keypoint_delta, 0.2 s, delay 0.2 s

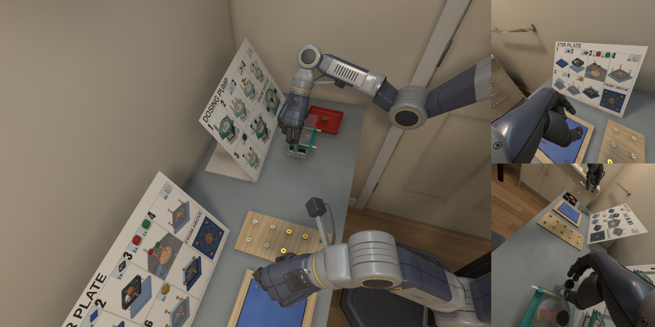R 96 702 608, 1 100 0, -46 0 -89, 22, tips 15 29 124, 23 66 125, 6 65 125, -10 40 65, -21 39 57. L -5 617 183, -22 88 42, 89 0 46, 15, tips 15 -26 124, 15 -68 125, 6 -43 74, -10 -40 66, -21 -39 59. Base. Camera 1635, -8 81 59, 100 9 0

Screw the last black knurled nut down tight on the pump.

R499500500472500498529499500t500500500i500499500m500500500r500500500l500500502 L500500500496500497504500502t500500500i500501500m500500500r500500500l500500500 B500500500
